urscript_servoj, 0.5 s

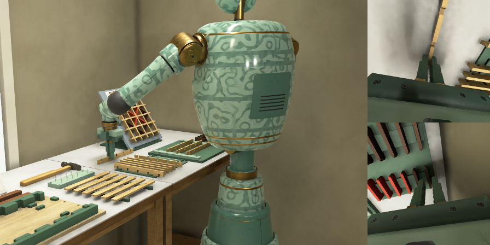R joints 31 25 -28 82 68 -118 32, 484 -292 46, 5 -8 -100, 47 -88 9, 16. L joints 29 47 -40 83 81 -95 -15, 433 385 18, 1 1 -100, -90 -44 -1, 6. Torso joints 414. Base. Camera -1448 1177 569, 83 -52 -20, -53 -85 0
servoj([0.5436, 0.4444, -0.4842, 1.4310, 1.1883, -2.0560, 0.5521]) # right
rq_move(219) # right
servoj([0.5045, 0.8238, -0.6915, 1.4426, 1.4121, -1.6660, -0.2675]) # left
rq_move(241) # left
set_torso([0.414])
set_base([0.000, 0.000, 0.0000])

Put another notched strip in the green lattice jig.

servoj([0.5440, 0.4444, -0.4841, 1.4299, 1.1882, -2.0553, 0.5511]) # right
servoj([0.5469, 0.8680, -0.7024, 1.5795, 1.5080, -1.7955, -0.1188]) # left
rq_move(255) # left
set_base([0.000, 0.000, 0.0002])
